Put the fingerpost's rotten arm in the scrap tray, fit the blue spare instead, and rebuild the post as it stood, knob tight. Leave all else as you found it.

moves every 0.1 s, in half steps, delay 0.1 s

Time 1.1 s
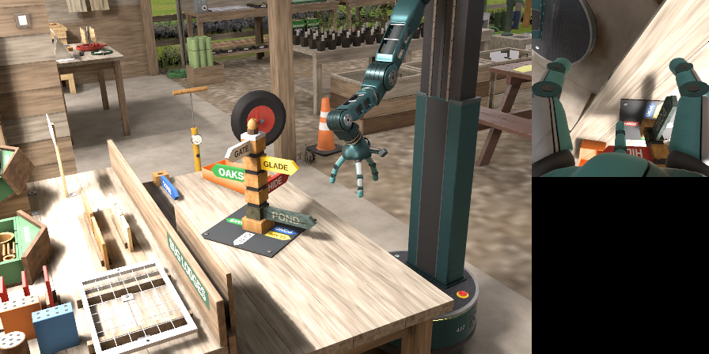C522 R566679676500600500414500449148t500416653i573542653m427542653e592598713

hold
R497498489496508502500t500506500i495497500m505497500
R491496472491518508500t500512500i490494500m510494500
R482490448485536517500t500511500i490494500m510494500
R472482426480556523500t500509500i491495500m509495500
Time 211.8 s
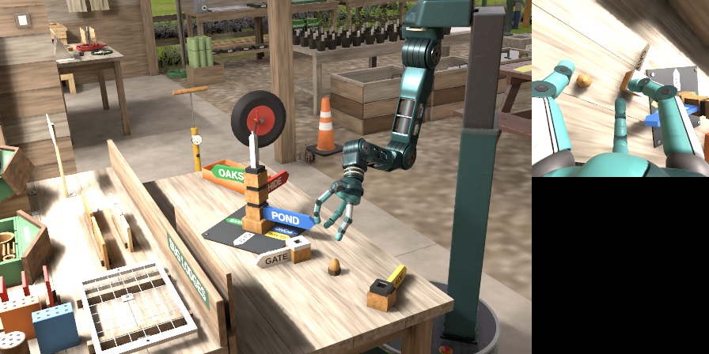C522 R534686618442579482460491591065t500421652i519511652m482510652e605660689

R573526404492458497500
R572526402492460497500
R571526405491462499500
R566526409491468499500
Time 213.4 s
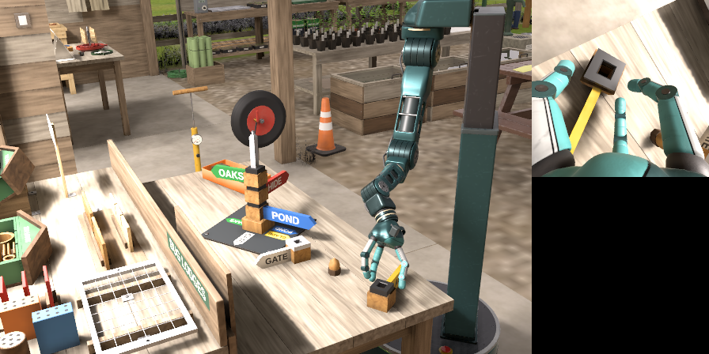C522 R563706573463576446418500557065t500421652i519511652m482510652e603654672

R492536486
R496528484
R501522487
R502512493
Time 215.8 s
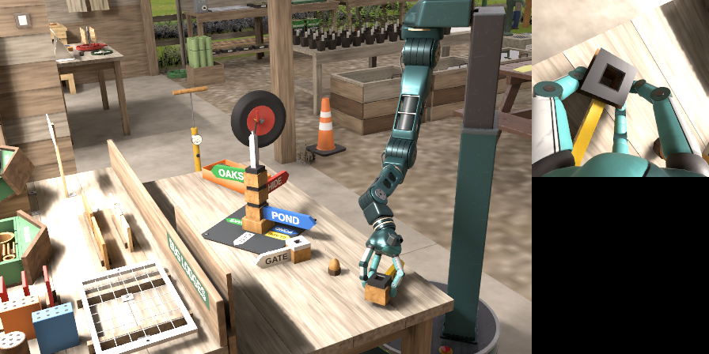C522 R561710571462576447418500558046t500440655i514508654m486508654e601652669

R455426568500522500500
R449422575500526500500
R447420580500528500500
R446420583500528500500
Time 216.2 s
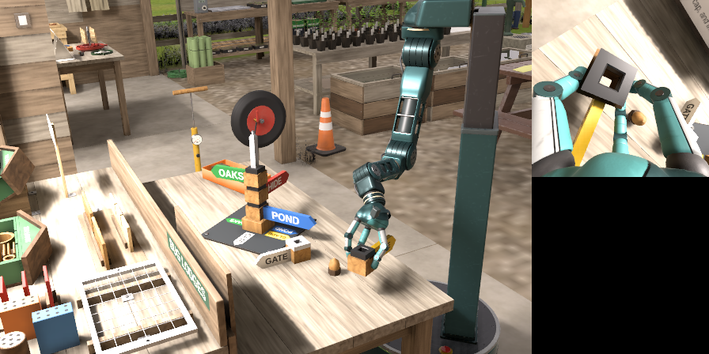C522 R551693586454576454429500571046t500440655i514508654m486508654e603657679

R446420583500528500500
R446420583501530502500
R446420583501532502500
R446422583500532500500
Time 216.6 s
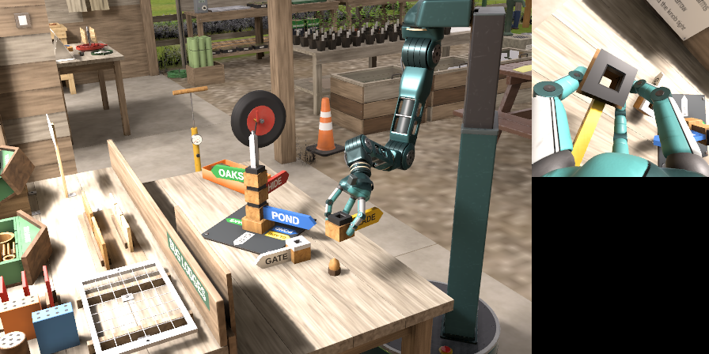C522 R539676605445575464445500584046t500440655i514508654m486508654e602659685

R443422581500532500500
R442424584502532499500
R444424583502534499500
R442424584500534500500
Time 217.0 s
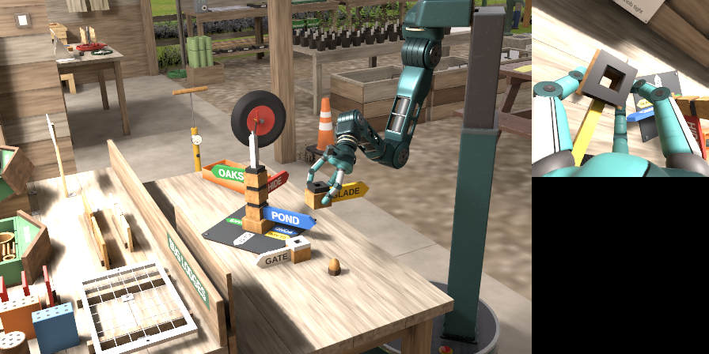C522 R527659624439576478467500594046t500440655i514508654m486508654e596657685

R443426586500534500500
R443426586500536500500
R443428586501536502500
R443428586501536502500
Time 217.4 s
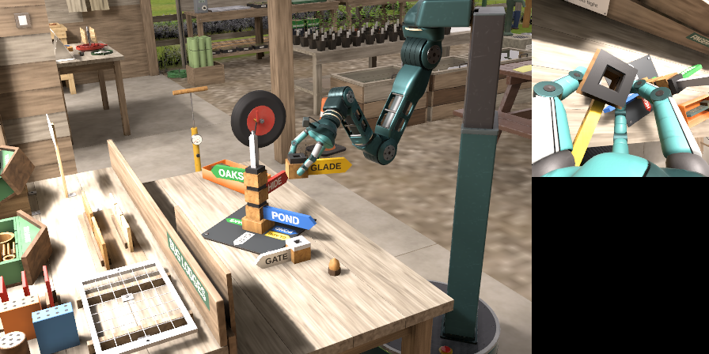C522 R514643643435576494492500600046t500440655i514508654m486508654e585652684

R444430588502538499500
R442434589502538499500
R442438589500538500500
R445444587500538500500
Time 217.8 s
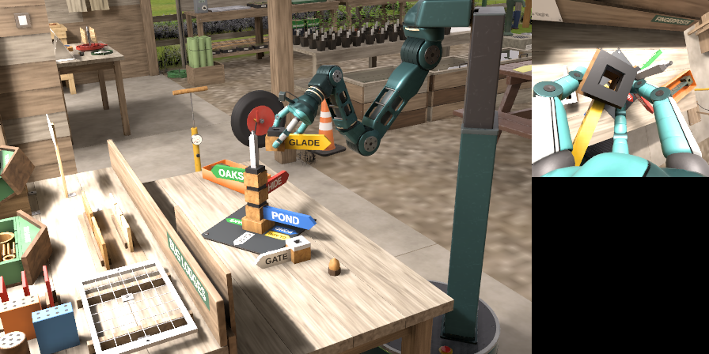C522 R503630660436576511516500599045t500440655i514508654m486508654e571643685

R451454579500536500500
R457468568501532502500
R464482557501526502500
R474502540500520500500
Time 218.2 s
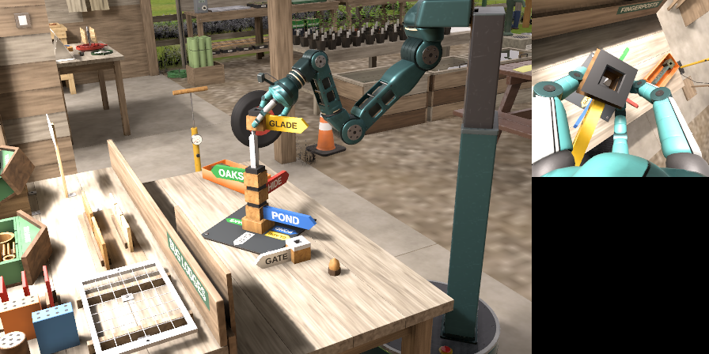C522 R492619679441576528543500590045t500440655i514508654m486508654e560634688

R486516525500512500500
R495516510
hold
hold
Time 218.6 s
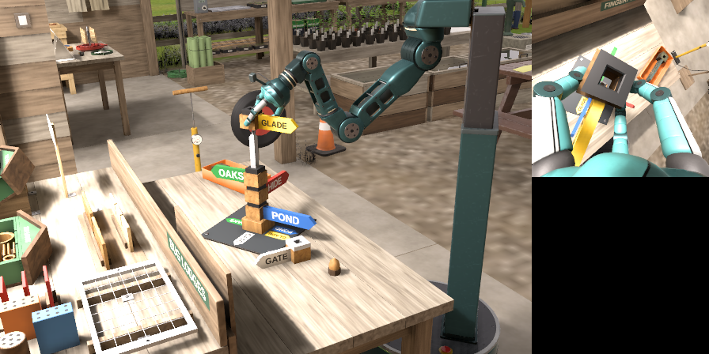C522 R487621687446576535554500584045t500440655i514508654m486508654e560634690

hold
R500498500
hold
R500504500500502500500
R502516499499504498500
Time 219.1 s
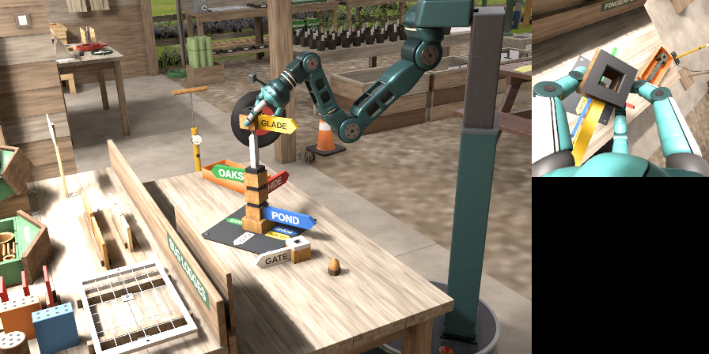C522 R487621687445576535554500584045t500440655i514508654m486508654e560634690

R501524497
R499526498
R500528500
R501528502
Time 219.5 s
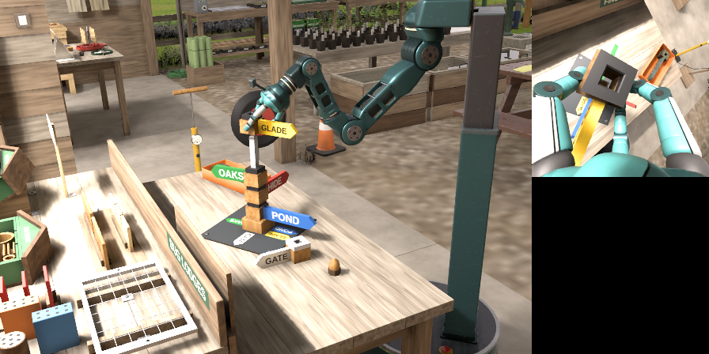C522 R487625686447576536555499583045t500440655i514508654m486508654e562636690

R503528501
R502528499
R498542501
R496552501
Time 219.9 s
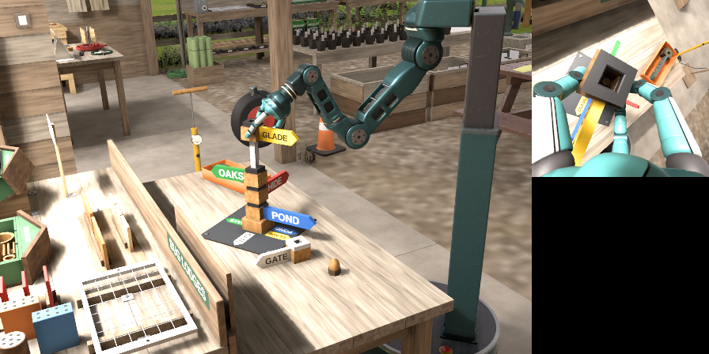C522 R487631686446576536555499583045t500440655i514508654m486508654e566640691

R500564500
R500574500
R501570502
R501558502
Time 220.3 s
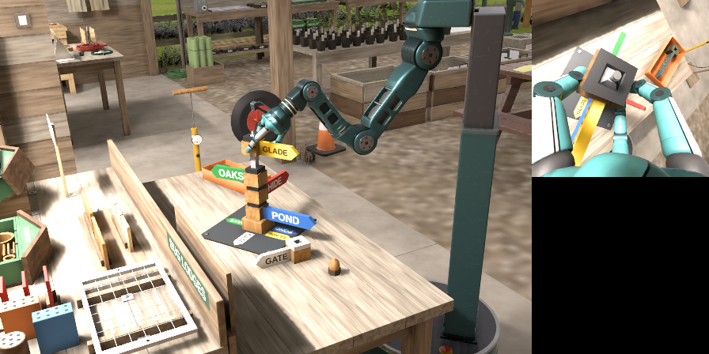C522 R487645686447576536555499583045t500440655i514508654m486508654e573647693

R500540500
R500526500
R498514501
hold
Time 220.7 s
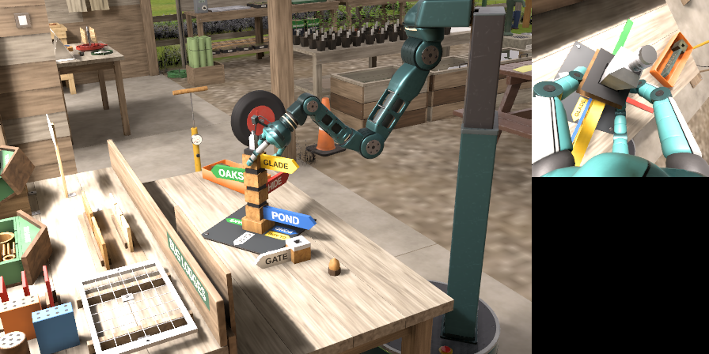C522 R487655686447576536555499583045t500440655i514508654m486508654e578651695

R501502502
hold
hold
hold
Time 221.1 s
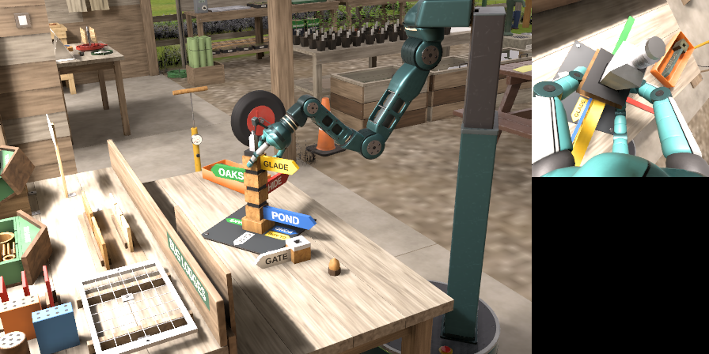C522 R487656687446576536555499583045t500440655i514508654m486508654e579651695

Rt500506500i504503500m496503500
Rt500482497i507504500m493504500
Rt500476495i510506500m490506500
Rt500474493i509505500m491505500
Rt500488498i501501500m499501500
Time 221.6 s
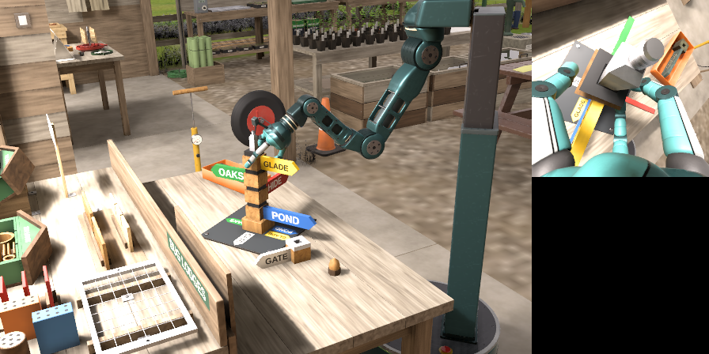C522 R487656687446576536555499583069t500421651i521512653m478512654e579651695

Rt500497501i497498499m503498499
Rt500505503i495497499m505497499
Rt500506502
Rt500505502
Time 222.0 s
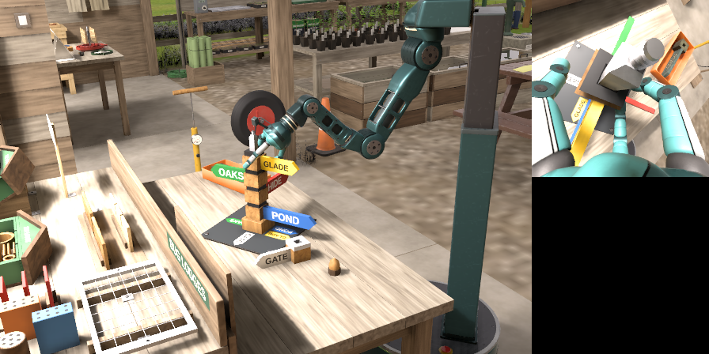C522 R487656687446576536555499583070t500416651i520511653m480512653e579651695

Rt500503501
hold
hold
R508490499
R518480497
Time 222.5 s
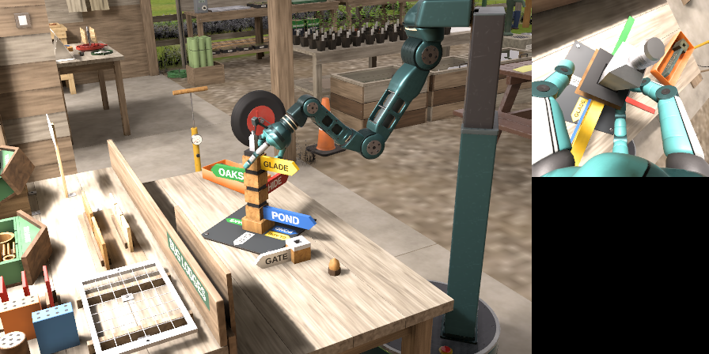C522 R487656687447576536555499583066t500420653i519511653m481511653e579651695

R524470491
R527464486
R530458478506496500500
R536456471515490501500
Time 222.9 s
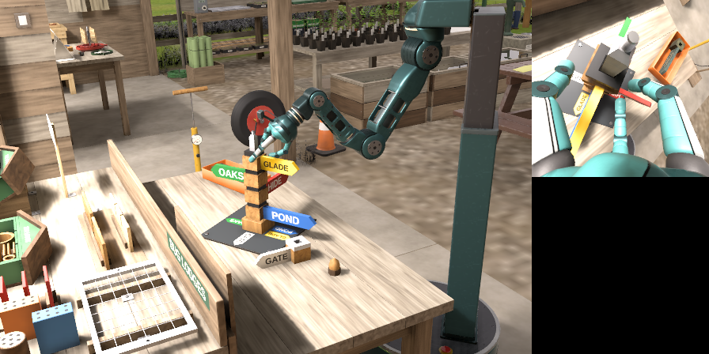C522 R492650685446576536555500583066t500420653i519511653m481511653e579651693

R534464466537472501500
R531476463561456503500
R519488461570446505500
R510496458572444505500
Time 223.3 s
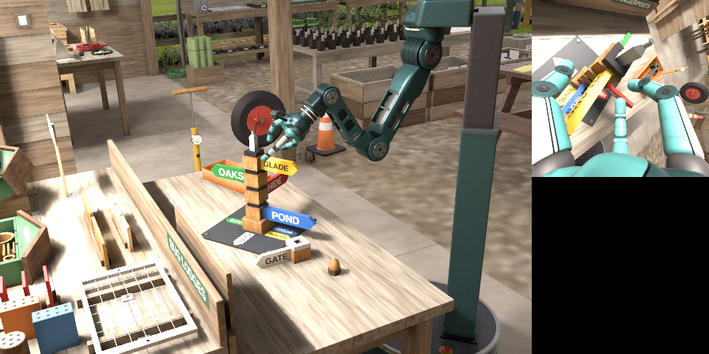C522 R499641677434561544533470590066t500420653i519511653m481511653e581650687

R501502452570444503500
R499506447569442502500
R499510441569442502500
R499514436569442502500
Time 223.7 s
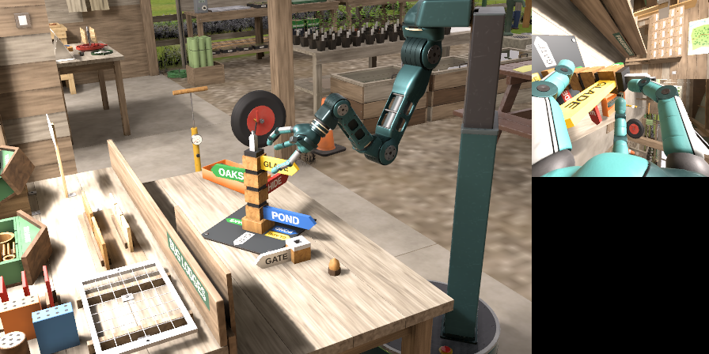C522 R499641666415536537499427569066t500420653i519511653m481511653e587653684

R503522430569440502500
R507530429568440500500
R509536428568440498500
R513544427567440496500
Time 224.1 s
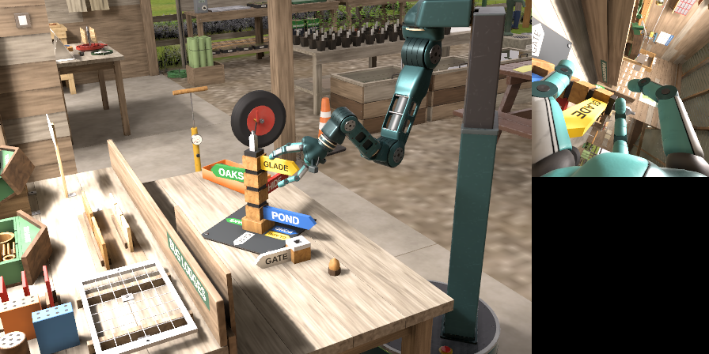C522 R500646650403523511480404518066t500420653i519511653m481511653e592655682

R520552428566440494500
R524558433568440493500
R529566440570440493500
R533572445569440491500
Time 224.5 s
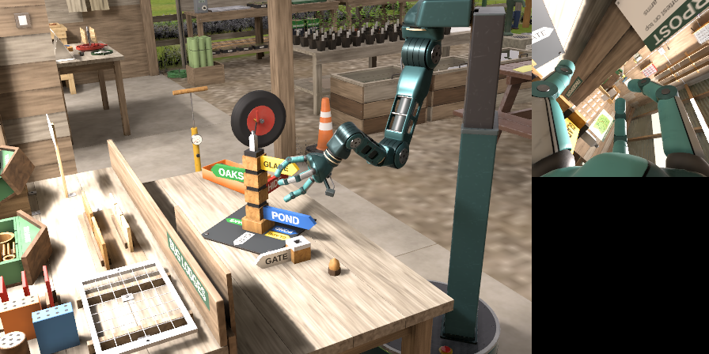C522 R504658634406529480481411459066t500420653i519511653m481511653e596655681

R536576454569442489500
R540580464568444487500
R541582474570444486500
R541582484570444486500
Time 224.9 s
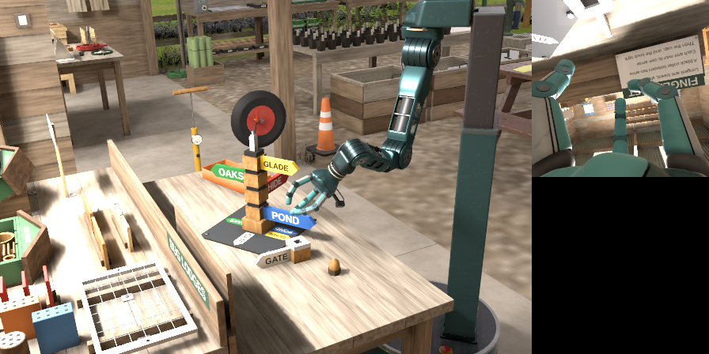C522 R513676624423552463503446416066t500420653i519511653m481511653e599656679

R539580496569446484500
R536576505566452483500
R529560508553462486500
R518542508537474490500
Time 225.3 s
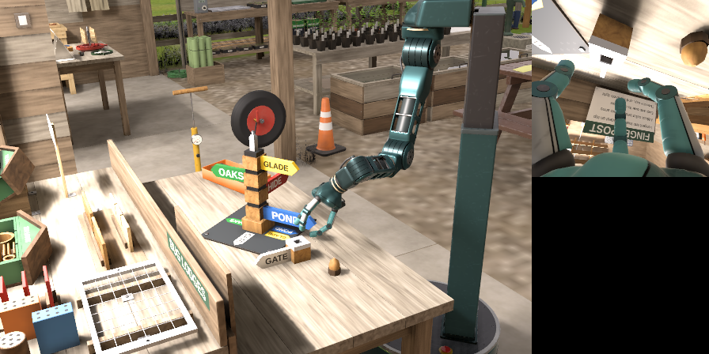C522 R521692624441575468531485406066t500420653i519511653m481511653e600655677

R508520505519486495500
hold
hold
hold
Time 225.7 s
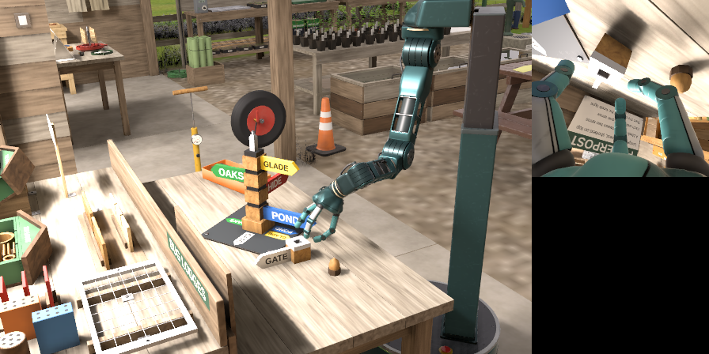C522 R523698625449582475543500410066t500420653i519511653m481511653e600655676

R495518498
R488536496500502500500
R485544495
R485544495
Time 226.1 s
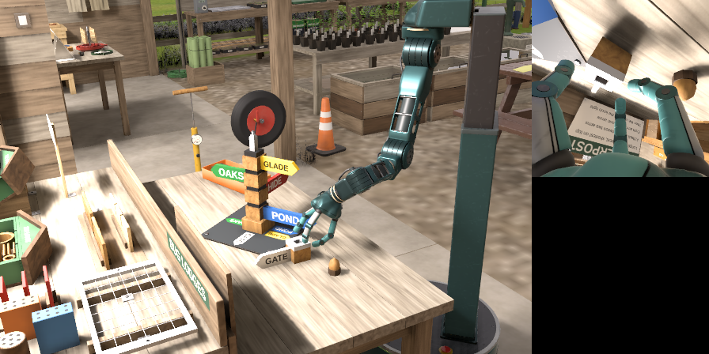C522 R522703624448582476542500409066t500420653i519511653m481511653e599655675

R485542495500502500500
R486536497
R485530501
R486522503
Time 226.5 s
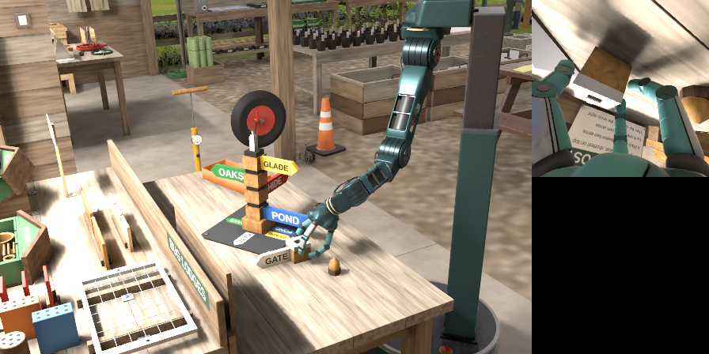C522 R519711624448582476541500409066t500420653i519511653m481511653e596652673

R493512503
hold
R500500500
hold
Rt500511500i493496500m507496500
Rt500529504
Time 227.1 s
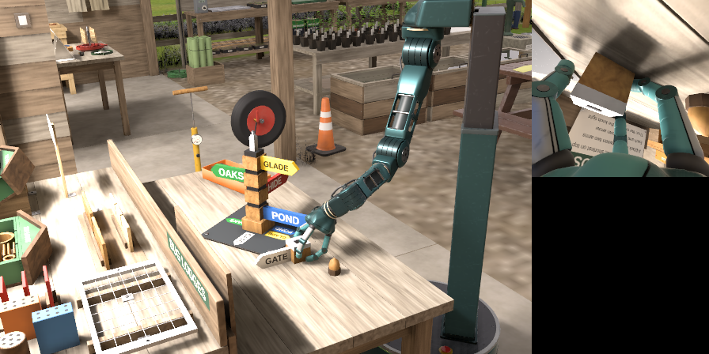C522 R517714624448582476541500409066t500420653i519511653m481511653e594651672

Rt500534503i493496500
Rt500532499i492495498m508495498
Rt500534497i490494497m510494497
Rt500534496i487493495m513492494
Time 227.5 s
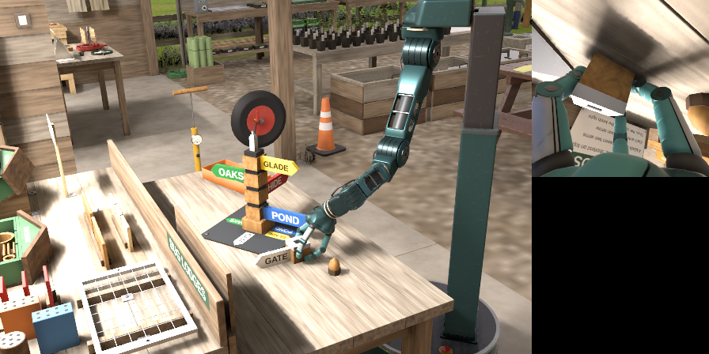C522 R517714624448582476541500409047t500439655i515509654m485509654e594651672

Rt500534496i485491493m515491492
Ri485491491m516491491
Ri486492492
hold
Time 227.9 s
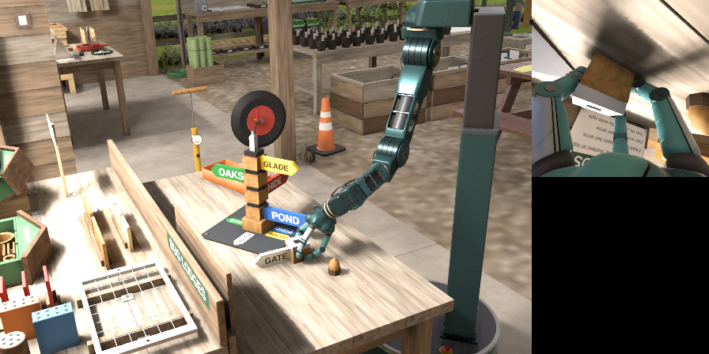C522 R517714624448582476541500409046t500440655i514508655m485508654e594651672

hold
R500484500
R498464501
R494438502
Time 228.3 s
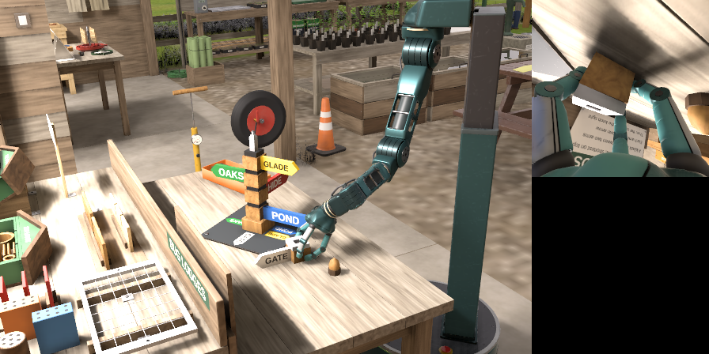C522 R517713624449582477541500409046t500440655i515508654m485508654e595652672

R492420507
R486402514499498503500
R480390520499496503500
R478386526500496500500
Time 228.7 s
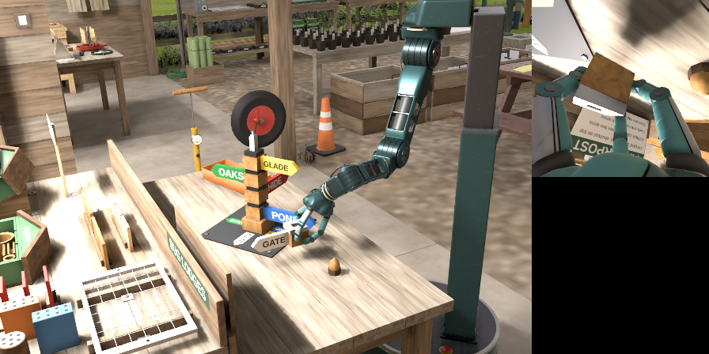C522 R515697626448582476542500409046t500440655i515508654m485508654e595653674

R475386529500496500500
R472388534501494502500
R473390536501492502500
R472392539500490500500
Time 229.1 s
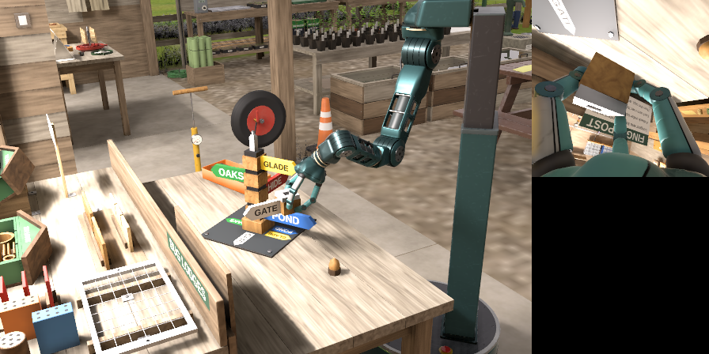C522 R510672632449582474545500411046t500440655i515508654m485508654e590651675

R470394544500490500500
R467396549501488502500
R469398553501486502500
R469404559500484500500
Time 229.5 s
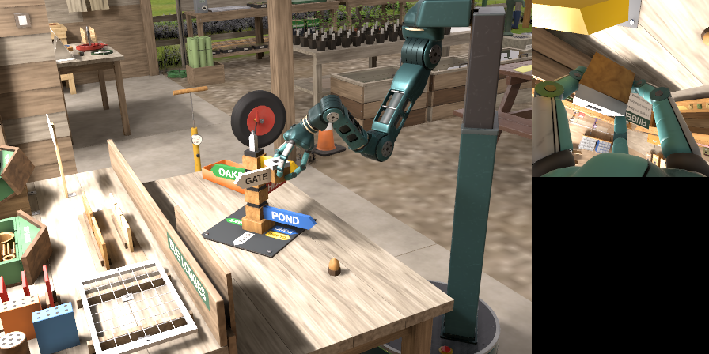C522 R505652640451582470551499414046t500440655i515508654m485508654e580645674

R465406565500482500500
R464412574501478502500
R463420578501476502500
R467436581500474500500
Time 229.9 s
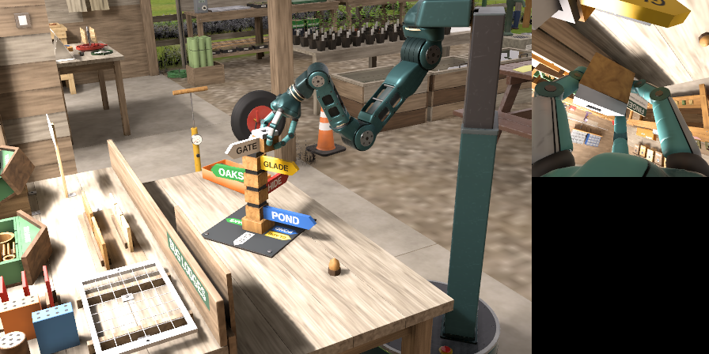C522 R496629655456582463564500423046t500440655i515508654m485508654e566636679

R469452582500472500500
R475474576501474502500
R481492567499476503500
R486506548498482501500
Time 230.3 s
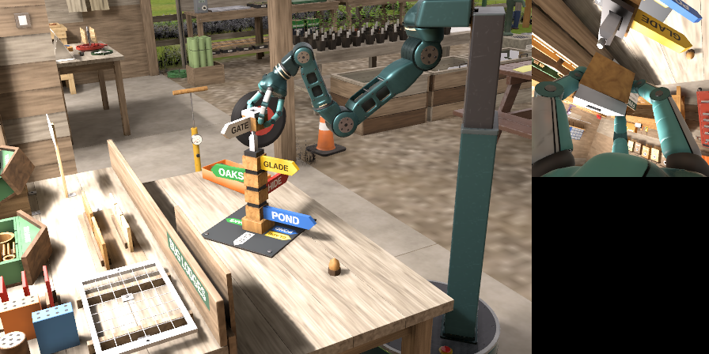C522 R490619670464582456577500436046t500440655i515508654m485508654e555629693

R491512531500488500500
R497510514
hold
hold
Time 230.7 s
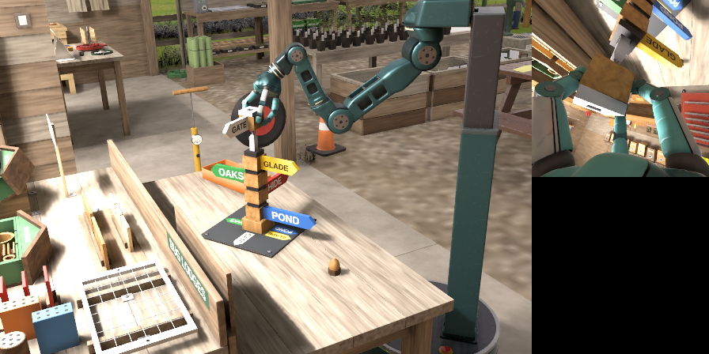C522 R487621680470582452584499446046t500440655i515508654m485508654e554629701

hold
hold
R501510502499500503500
R501520502497500503500
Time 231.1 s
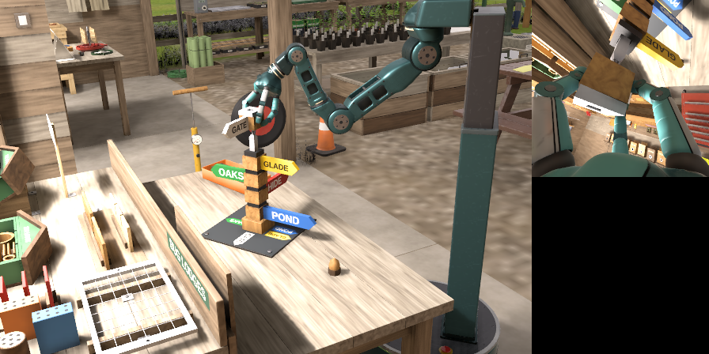C522 R487621680470582452584499446046t500440655i515508654m485508654e554629701

R501526502
R500528500498500501500
R502528499
R502528499
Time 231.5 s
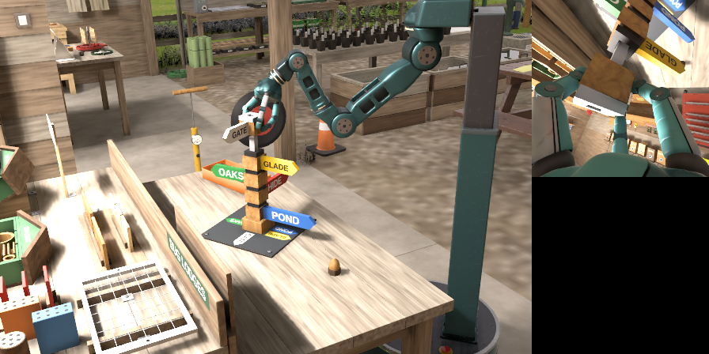C522 R487626680469581451584500446046t500440655i515508654m485508654e557634702

R500528500
R501532502
R498542501
R498540501
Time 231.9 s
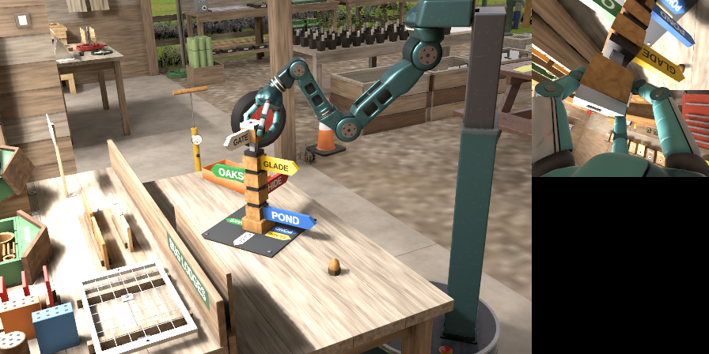C522 R488631680469581451584500446046t500440655i515508654m485508654e561638702

R498532501
R499522503
hold
R498502501
